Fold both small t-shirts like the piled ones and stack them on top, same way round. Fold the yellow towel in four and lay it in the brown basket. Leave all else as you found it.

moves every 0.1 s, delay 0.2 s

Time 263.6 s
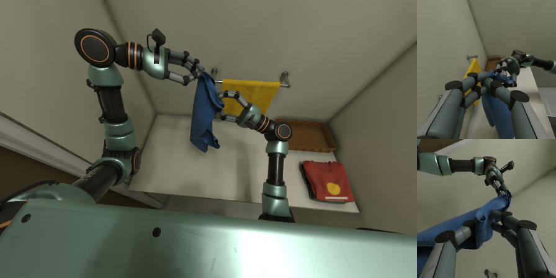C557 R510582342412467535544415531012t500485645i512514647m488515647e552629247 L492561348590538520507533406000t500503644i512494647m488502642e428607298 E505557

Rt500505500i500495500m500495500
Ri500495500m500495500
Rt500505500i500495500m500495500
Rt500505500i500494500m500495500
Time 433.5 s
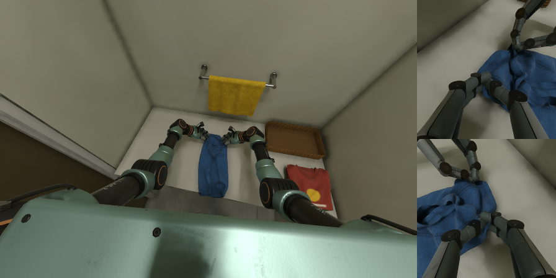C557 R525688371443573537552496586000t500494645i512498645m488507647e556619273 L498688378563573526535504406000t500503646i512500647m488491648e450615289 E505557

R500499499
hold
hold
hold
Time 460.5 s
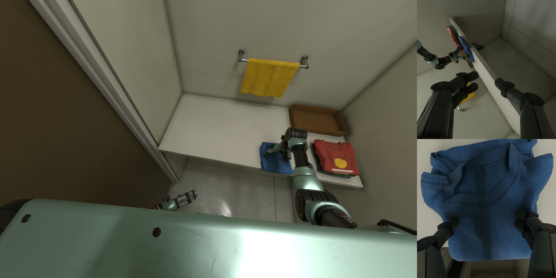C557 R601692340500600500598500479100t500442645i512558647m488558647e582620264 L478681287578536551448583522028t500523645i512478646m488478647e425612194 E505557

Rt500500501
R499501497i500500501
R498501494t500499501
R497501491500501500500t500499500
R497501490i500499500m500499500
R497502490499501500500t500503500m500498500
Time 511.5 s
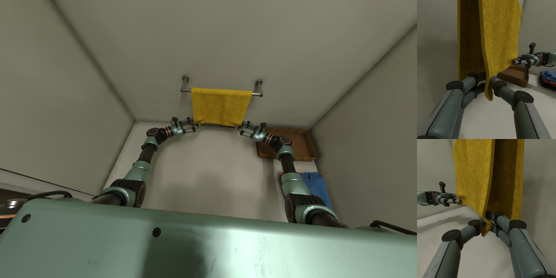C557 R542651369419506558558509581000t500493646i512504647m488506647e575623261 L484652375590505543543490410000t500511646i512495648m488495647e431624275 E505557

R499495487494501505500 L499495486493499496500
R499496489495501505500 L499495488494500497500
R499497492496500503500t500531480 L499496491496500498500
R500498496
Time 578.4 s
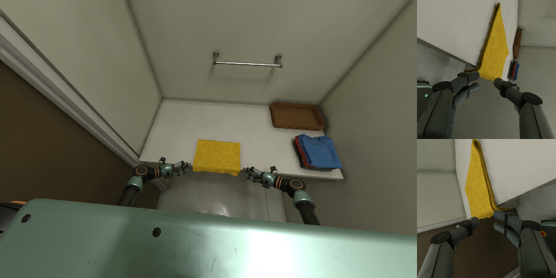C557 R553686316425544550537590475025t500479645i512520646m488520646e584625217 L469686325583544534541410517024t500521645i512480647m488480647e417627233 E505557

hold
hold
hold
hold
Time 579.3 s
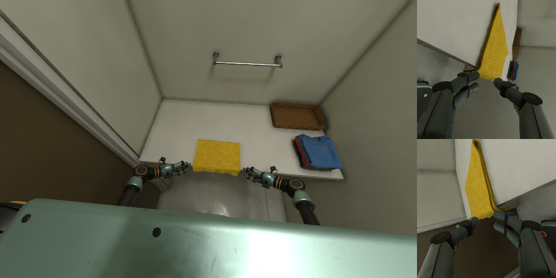C557 R553686316425544549537590475025t500479645i512520646m488520646e584625217 L469686325583544534541410517024t500521645i512480647m488480647e417627233 E505557

R493495518497500495500 L510495517498500505500
R492493521497500495500 L512494519497500506500
R491493521497500495500 L512494518497500506500
R491494521497500495500 L512494518498500506500
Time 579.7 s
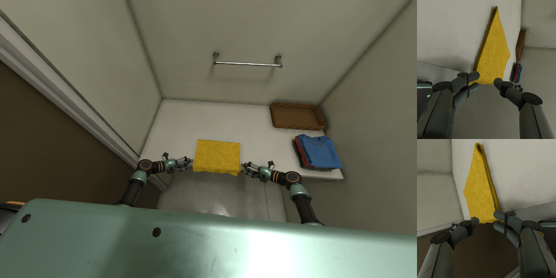C557 R550685323428550548541587472025t500479645i512520646m488520646e582626221 L473685331580550533546413519024t500521645i512480647m488480647e420628236 E505557

R491495520497500495500 L512495518498500505500
R490496520497500495500 L513496518498500505500
R489497520497500495500 L514497517498500505500
R489498520497500495500 L515498518498500505500
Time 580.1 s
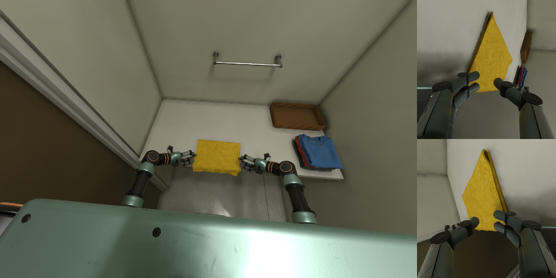C557 R547683332431557545547582469025t500479645i512520646m488520646e577628228 L478683339576557531553418522024t500521645i512480647m488480647e427630243 E505557

R489499520497500495500 L514499517498500505500
R488499520497500496500 L515500517498500505500
R488500519498500496500 L515500517499500505500
R488501518498500496500 L515501517499500504500
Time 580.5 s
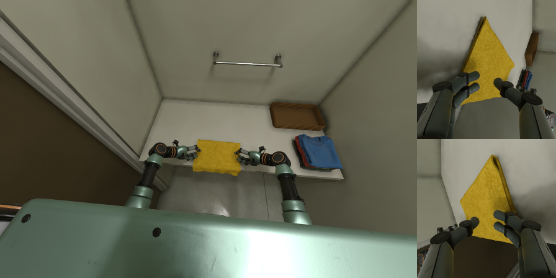C557 R542683340435563543552578465025t500479645i512520646m488520646e571630237 L484683346572563529559423524024t500521645i512480647m488480647e434630250 E505557

R488503518498500496500 L515503516498500504500
R489505518498500497500 L513506514498500504500
R491508515498500497500 L511508513499500503500
R494509510 L507509509
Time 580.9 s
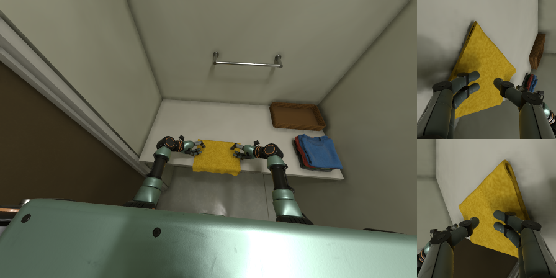C557 R538684348438568541556574463025t500479645i512520646m488520646e565629246 L490684353568568527563427526024t500521645i512480647m488480647e441629258 E505557

R497508505 L504508505
R499504501
L500501499
R500499499
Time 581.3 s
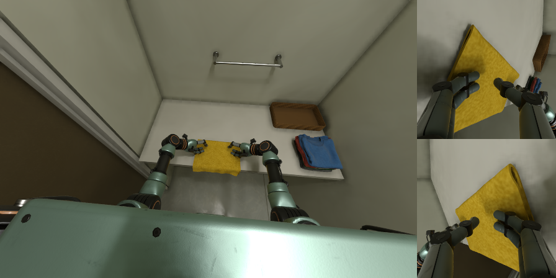C557 R536688352440570539558572461025t500479645i512520646m488520646e563628252 L493688356567570527564428526024t500521645i512480647m488480647e445628263 E505557

hold
hold
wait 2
R500499500
hold
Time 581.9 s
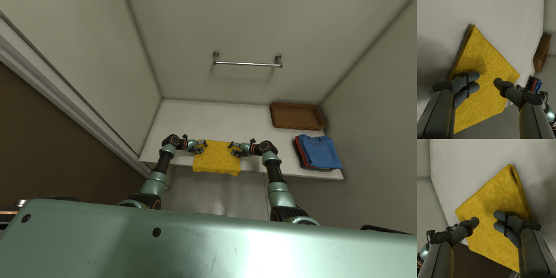C557 R536688352440569540558572461025t500479645i512520646m488520646e563628252 L493689356567570527564428526024t500521645i512480647m488480647e445628264 E505557

hold
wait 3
R499500499
R499501499 L500500499
R500502499 L500501499
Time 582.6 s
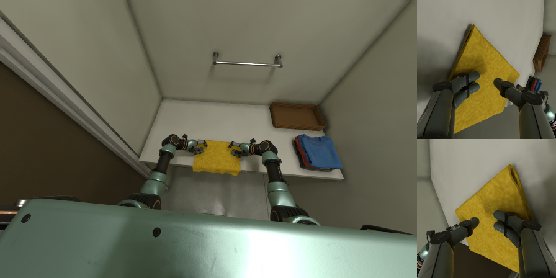C557 R536688353440569540558572462025t500479645i512520646m488520646e563628253 L493689356567570527564428526024t500521645i512480647m488480647e445628264 E505557

hold
R500501499 L500500499i500499500
R500501499 Lm500499500
hold
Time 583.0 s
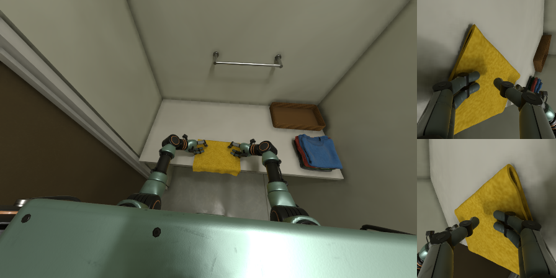C557 R536689353440569540558572462024t500479645i512520646m488520646e563628253 L493689356567570527564428526024t500521645i512480647m488481647e445628264 E505557

Ri500501501
hold
Rm500501501 L500500499
R500500501 L500500501
R500501503 L500500503
R500501505 L501500505m500498500
R500500505m500502500 L501500505i500498501
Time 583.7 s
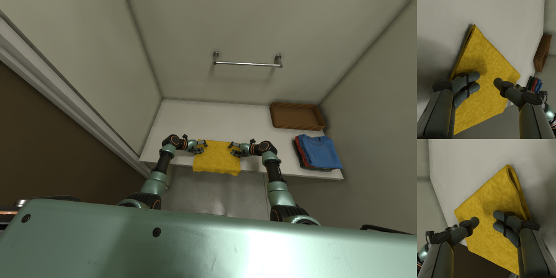C557 R536689353440570539558572461024t500479645i512519647m488519647e563628254 L493689357566570527564428526024t500521645i512481646m488481647e445628265 E505557

R500500506 L501500505
R500501506 L500500505
R500501504i500502500 L500500504
Rm500503501
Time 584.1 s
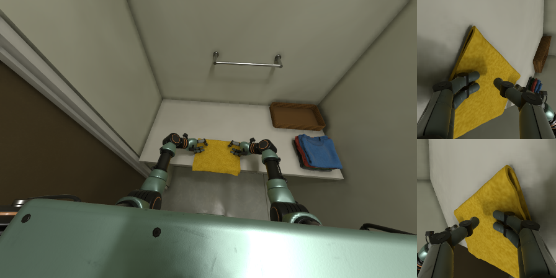C557 R536690355440570539558572461023t500479645i512519647m488519646e563627256 L493689359566570527564428526024t500521645i512480647m488480646e445627267 E505557

Ri500503501
R500500500 L500500500m500498501
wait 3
Ri500503500m500503500
hold
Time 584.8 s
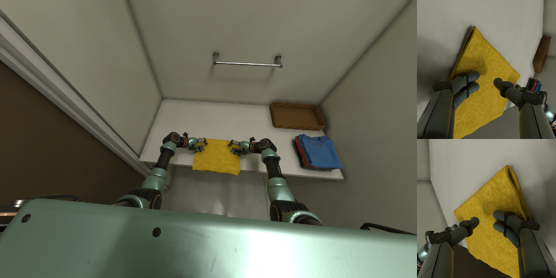C557 R536689356440570539558572461024t500479645i512520646m488520646e563626257 L493689360566570527564428526024t500521645i512480647m488480647e445627268 E505557

Li500499500
hold
Rm500503501
R500501500i500503501
R500501501 Li500498500
R500501502
R500501504 L500501500
R501501504 Lm500499500
hold
R500501500
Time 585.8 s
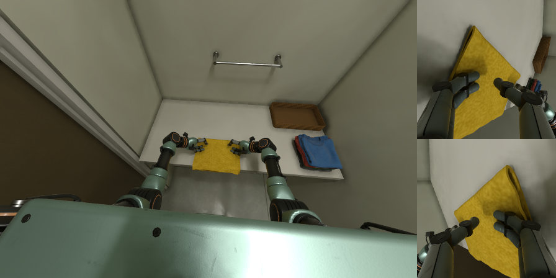C557 R536689358440570539558572461025t500479645i512520647m488520647e563626258 L493689361566570527564428526024t500521645i512480646m488480647e445627269 E505557

hold
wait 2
R500497500 L500496499
R500491499 L500491499
R500485499 L500485499
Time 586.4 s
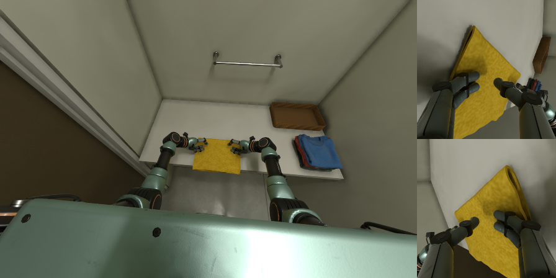C557 R536689358440570539558572461025t500479645i512520647m488520647e563626259 L493689360566570527564428526024t500521645i512480646m488480646e445627269 E505557

R500481499i500499500m500499500 L500481499i500500501
R500479499 L500478498i500501500m500501500
R500480498 L500479499
R500483499 L500483499
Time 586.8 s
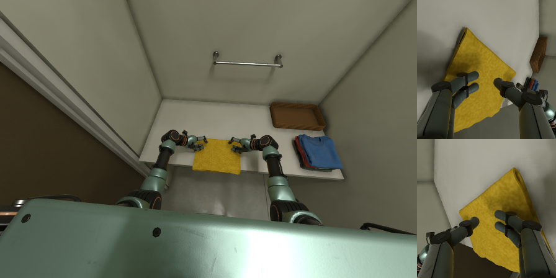C557 R536683357440570540558572461026t500479645i512522647m488522647e563626257 L493683360566570527564428526025t500521645i512479647m488479647e445627266 E505557

R499488499 L500489499
L500494499
R499497499
L500499499
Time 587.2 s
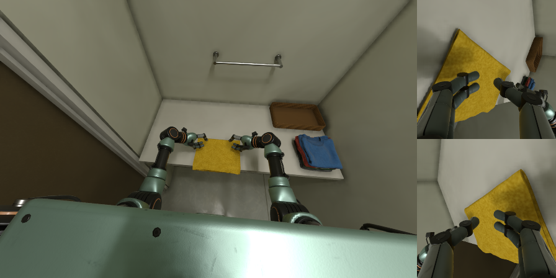C557 R536677357440570540558572461025t500479645i512521647m488521647e563627256 L493677360566570527564428526024t500521645i512479647m488480647e445627265 E505557

hold
hold
B501497505
B502490513
B503482522
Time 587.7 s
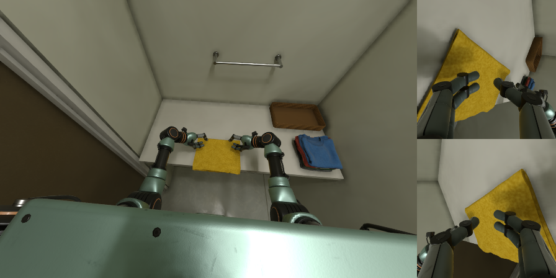C557 R536677357440569540558572462025t500479645i512521647m488521647e563627255 L493677360567570527564428526024t500521645i512480647m488480647e445627265 E505557

B505476531
B507469541
B508462549
B509456557
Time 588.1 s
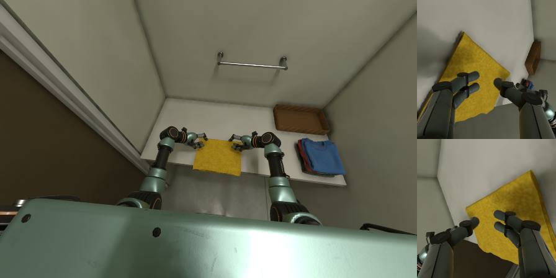C557 R537677357440570540558572462025t500479645i512521647m488521647e564627256 L493677360567569527564428526024t500521645i512480647m488480647e446627266 E505557

B511452563
B513447570
B514444574
B515439580
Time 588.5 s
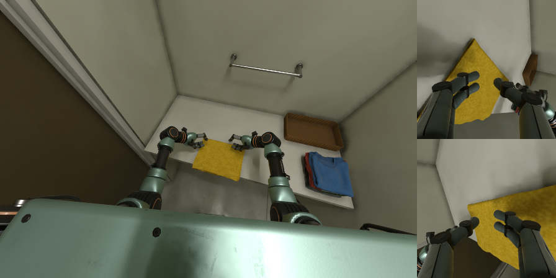C557 R536677358440570540558572462025t500479645i512521647m488521647e563627256 L493677360567569527564428526024t500521645i512480647m488480647e446627266 E505557

B515438581
B516436585
R500499499 B517434587
B516435585
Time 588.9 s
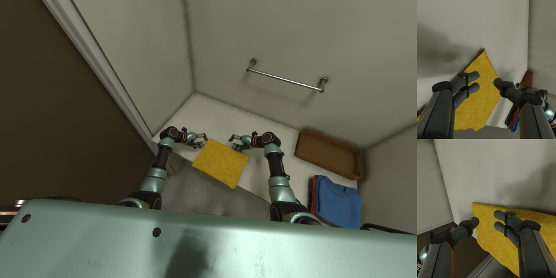C557 R536677358440569540558572461025t500479645i512521647m488521647e563627256 L493677360567570527564428526024t500521645i512480647m488480647e445627266 E505557

B516435585
B516439582
B515441579
B514443576
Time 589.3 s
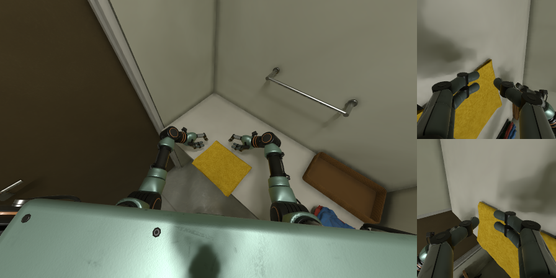C557 R536677358440569540558572462025t500479645i512521647m488521647e563627256 L493677360567570527564428526024t500521645i512480647m488480647e445627266 E505557

B513446571
B512451565
B510455558
B508462550
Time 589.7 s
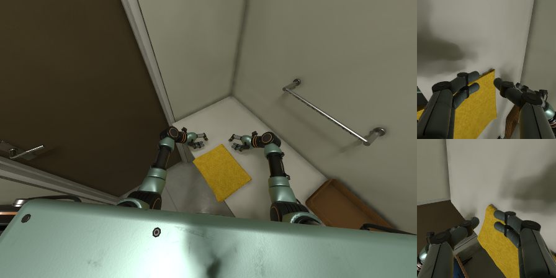C557 R536677358440569540558572462025t500479645i512521647m488521647e563627256 L493677360567570527564428526024t500521645i512480647m488480647e445627266 E505557

B506469541
B505475533
B504482524
B502489514
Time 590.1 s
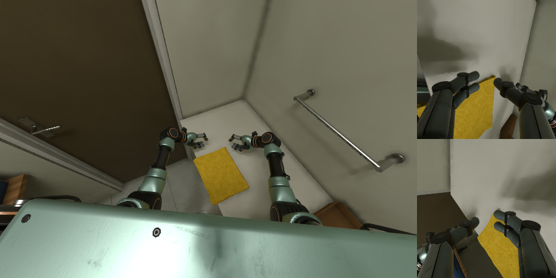C557 R536677357440569539558572462025t500479645i512521647m488521647e562627256 L492677360566570527565428526024t500521645i512480647m488480647e444627265 E505557

hold
hold
hold
hold
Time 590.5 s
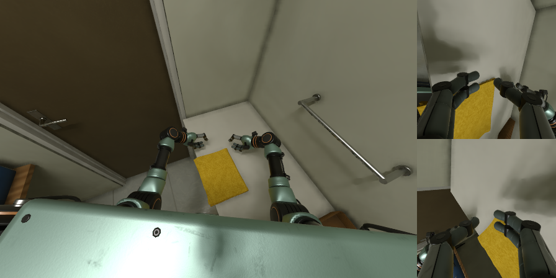C557 R536677357440569539558572461025t500479645i512521647m488521647e562627255 L493677360566570527564428526024t500521645i512480647m488480647e445627265 E505557

hold
hold
R500499498502497499500t500497500i500502499m500502499 L498499497500501499500t500506500i500494500m500494500
R500499497505493498500 L494500495501501498500t500514500i500486500m500485500
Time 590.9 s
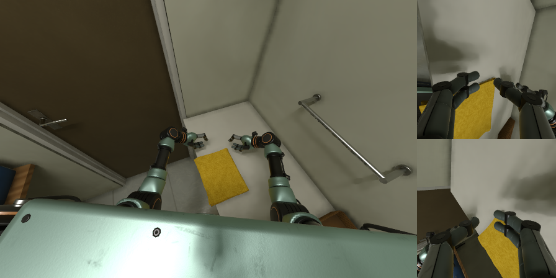C557 R536677357440570540558572461025t500479645i512521647m488521647e563627256 L493677360567570527564428526024t500521645i512480647m488480647e446627265 E505557

R500499497508490497500m500502500 L490501492501502497500t500515500i500486500m500485500
R500499497510487496500i500501500 L488501491501503496500
R500499497510486496500 L487501491501503496500i500495500
R500499497510486496500 L488502491501503496500
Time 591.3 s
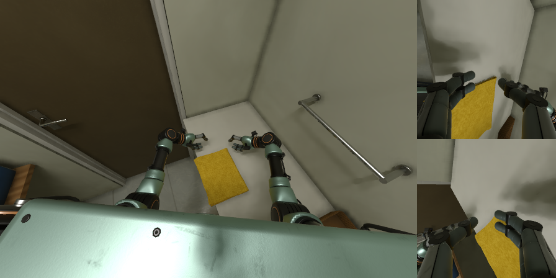C557 R536677357438569539563572471029t500476645i512522646m488522646e564627255 L491677358569568526563426525045t500532646i512470647m488470647e443628264 E505557

R500500496511486496500 L487501491501503496500
R500499496510486496500 L488501491501503496500
R500499496510486496500 L488501490501502496500
R500499497511486496500 L488502490501502495500
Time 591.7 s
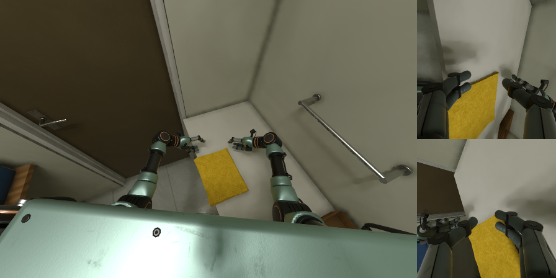C557 R536677356435567536570571495030t500476645i512523646m488523647e565626256 L486678355573563524560423521055t500537645i512465647m488465647e437628262 E505557

R499500496511486496500 L488502491502503495500
R499499497510486496500 L488502491502503496500
R500499497510486496500 L489502491501503496500
R500500497510486496500 L490502491501503496500
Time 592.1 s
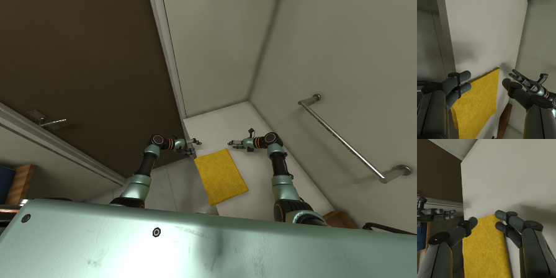C557 R536678355432566533573565520030t500476645i512523646m488523647e566626257 L481679352578558522555419518055t500537645i512465647m488465647e431628261 E505557

R500501496510486496500 L491503491501503496500
R499500496510486496500 L491504491501502496500
R499500496511486496500 L492504491501502496500
R499501496511486496500 L492505491501503497500
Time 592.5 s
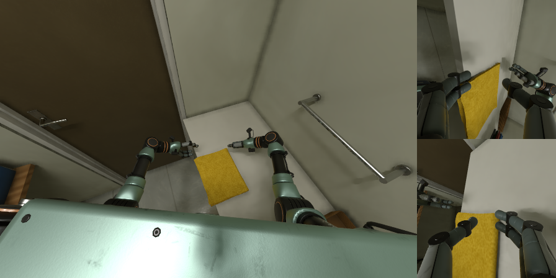C557 R536678353430566528570556544030t500476645i512523646m488523647e567625259 L477680348582553520551415514055t500537645i512465647m488465647e427628260 E505557

R499501496510486496500 L493505491501503497500
R499501496510486495500 L494505492501502496500
R499502496510486496500 L495505492501502496500
R498502496510486496500 L494506491501502497500
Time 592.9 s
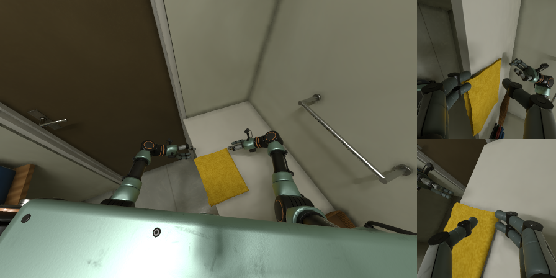C557 R535679352429566523562544565030t500476645i512523646m488523647e567625261 L473683345586549518547413511055t500537645i512465647m488465647e424627259 E505557

R499501496511486496500 L495506491501503497500
R498501496511486496500 L496507491501503496500
R499502496510486496500 L496506492501502496500
R498502496510486496500 L496507491501502497500
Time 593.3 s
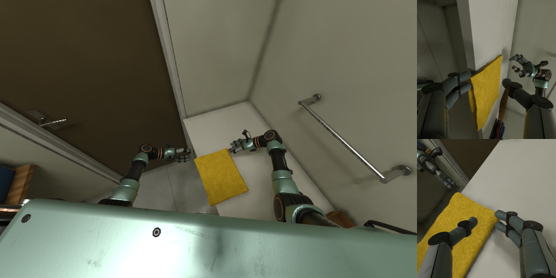C557 R535680351429567519550529582030t500476645i512523646m488523647e567624262 L471685341588544515543410509055t500537645i512465647m488465647e422627260 E505557

R498502496510486496500 L496507491501502497500
R498502496510486496500 L496508492501503497500
R499502496511486496500 L496507492501503497500
R499502496510487496500 L497506492501502497500
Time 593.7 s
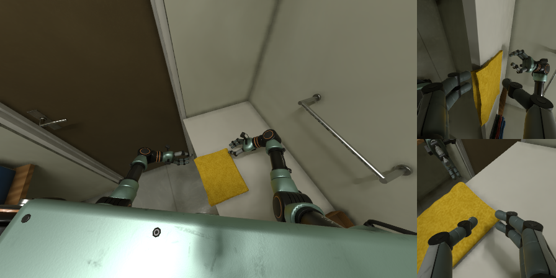C557 R534681349429569515533514593030t500476645i512523646m488523647e566624263 L470688338591539513539408506055t500537645i512465647m488465647e422626261 E505557

R499502497508489496500 L497505493501501497500
R499501497506492497500 L498503495500501498500
L499501497
hold
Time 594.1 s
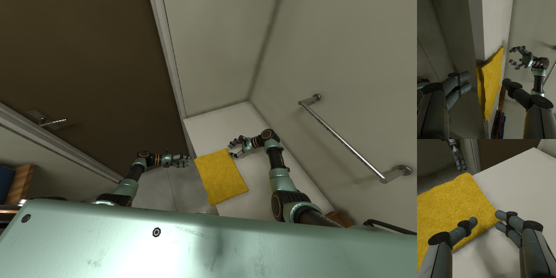C557 R533682348431571511515499599030t500476645i512523646m488523647e565623264 L468691335593535511535406504055t500537645i512465647m488465647e422626264 E505557

hold
hold
R499501501501501499500 L502500499501500499500t500507500i500492500m500492500
R497502503501502498500 L505502498501499498500
R496505504502502497500 L507503498501498497500
